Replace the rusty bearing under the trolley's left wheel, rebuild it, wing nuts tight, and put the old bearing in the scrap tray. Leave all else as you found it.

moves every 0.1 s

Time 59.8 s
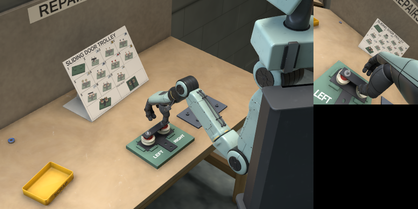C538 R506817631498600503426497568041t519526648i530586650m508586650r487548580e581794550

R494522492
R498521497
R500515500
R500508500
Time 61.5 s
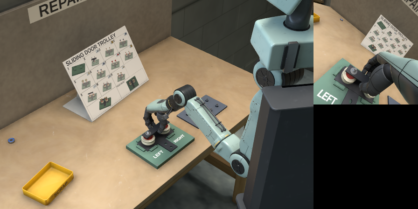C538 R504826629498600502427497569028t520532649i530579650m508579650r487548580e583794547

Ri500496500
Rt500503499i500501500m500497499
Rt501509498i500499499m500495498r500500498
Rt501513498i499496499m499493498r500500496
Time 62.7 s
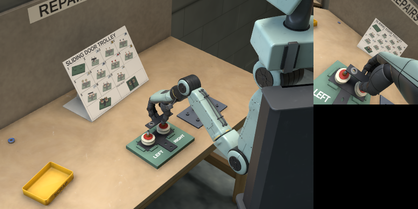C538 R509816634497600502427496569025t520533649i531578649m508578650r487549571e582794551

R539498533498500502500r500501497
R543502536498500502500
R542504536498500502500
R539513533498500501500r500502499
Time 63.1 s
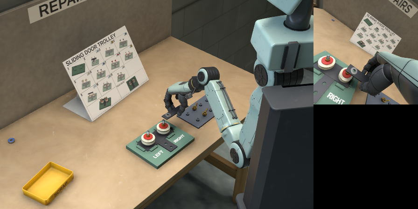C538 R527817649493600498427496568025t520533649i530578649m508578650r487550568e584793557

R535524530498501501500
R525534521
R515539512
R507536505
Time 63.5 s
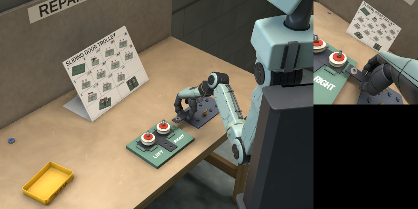C538 R537833657492600496428497569025t520533649i530578649m508578650r487552568e586792560

R502529501
R499519499500500500500
R499511499
R500505499
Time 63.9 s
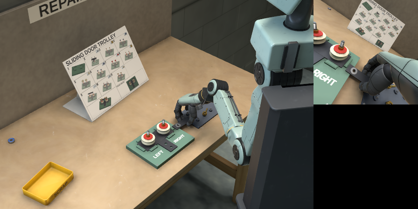C538 R537840657492600496428497569025t520534649i530578649m508578650r487552568e586793559

R500501499
hold
hold
Rt500506499i500498500m500496499
Rt501500500i500501500m500499500
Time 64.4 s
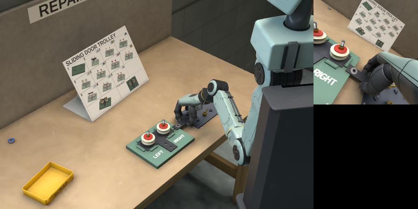C538 R537840657492600496428497569025t520533649i530578650m508578650r487552568e586793558

Rt500499500m500501500
hold
Rt500499500i500501500m500501500
Rm500501500
R500499500t500495500i500505500m500506500r500500501
R500498500t500492499i500509500m500509499r500498505
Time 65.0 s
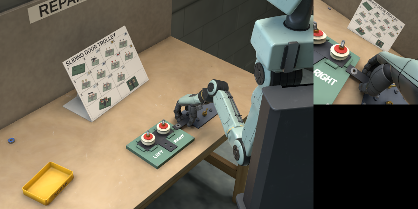C538 R537840657492600496428497569034t520529649i530583650m508583650r487552568e586793558

R500491500t500490500i500512501m500511500r500499506
R499483500t500489500i500512500m500511500r500499506
R497473498t500490500i500511500m500510500r500499506
R493466494i500506500r500498505
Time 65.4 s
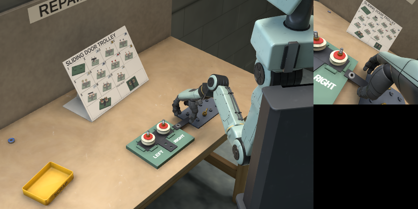C538 R536833656492600496428496569058t519518649i530596650m508595650r487550575e586793559

R483463485501500499500i500502500r500498504
R473464476501500498500
R466473469501500498500
R462483465501499498500r500500501
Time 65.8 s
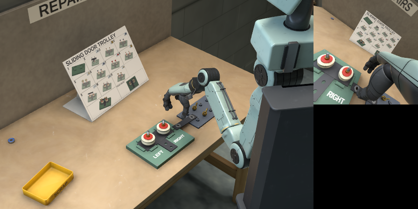C538 R526818647494600499428497569064t519514648i530598650m508598650r487548579e584793556

R459493463500499498500
R459498463500500499500
R459500463501500499500
R460501464501499499500
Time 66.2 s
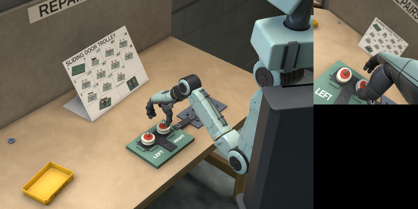C538 R508816631497600500428498569064t519514648i530598650m508598650r487548580e582794550

R465508468501499499500
R472516474
R485525486500500500500
R496530496
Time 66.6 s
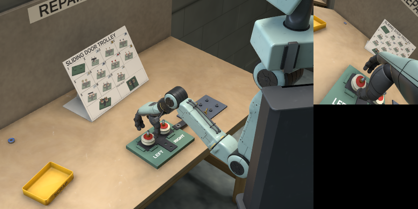C538 R496825620499600501427499569064t519514648i530598650m508598650r487548580e581794547

R500529500
R501524501
R501513500
R500504500
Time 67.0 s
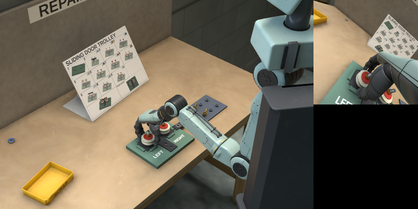C538 R496833620499600501427498569064t519514648i530598650m508598650r487548580e583794545

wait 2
Rt500502500i500498500m500498500
Rt500505500i500495500m500495500
Rt500505500
Rt500505500i500495500m500495500
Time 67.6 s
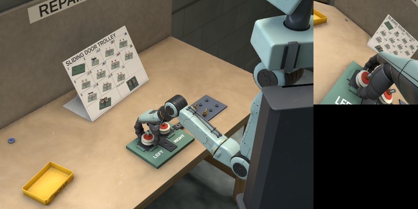C538 R496833620499600501427498569057t520518649i530594650m508594650r487548580e583794545

Rt500504500i500495500m500495500
Rt500504500i500495500m500495500
Rt499500500i501500500m500499500
Rt500505500i500499500m500499500r500500499
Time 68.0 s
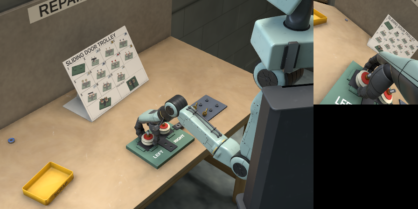C538 R496833620499600501427498569052t520519649i531590650m508591650r487548580e583794545

Rt501511499i500497499m500497499r500500496
Rt501513498i499494499m500495498
R500499500r500500496
R500494500t501513498i499492499m500493498r500500497
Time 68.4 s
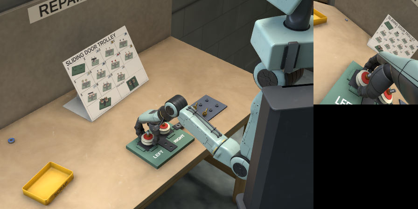C538 R496833620499600501427498569050t520521649i531591650m508591649r487548576e583794545

R500488500r500500497
R500483500r500500497
R500480500r500501497
R500479500
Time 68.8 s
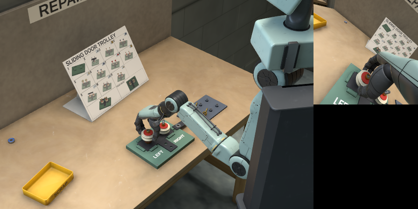C538 R496826620498600501427498569050t520521649i531590650m508591649r487549572e582794546

R500480500r500501497
R500480500
R502480500
R510483498r500501498
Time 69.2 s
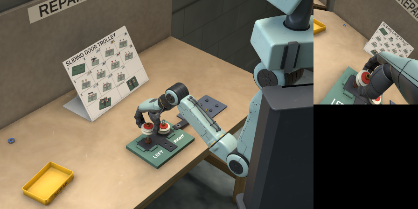C538 R496817620498600501427498569050t520521649i531590650m508591649r487550569e580794548

R520488496
R533496493
R542504491
R541510492
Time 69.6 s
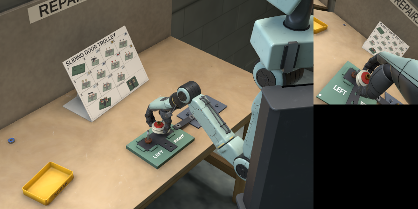C538 R509815617498600501427498569050t520521649i531590650m508591649r487551567e588795542

R534514494
R519519496
R505523499
R500525500500500499500
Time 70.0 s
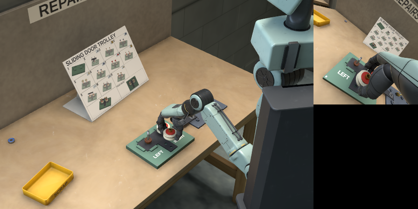C538 R518822615498600501427498568050t520521649i531590650m508591649r487551567e594795534

R500524500
R500523500
R500521499
R500515499
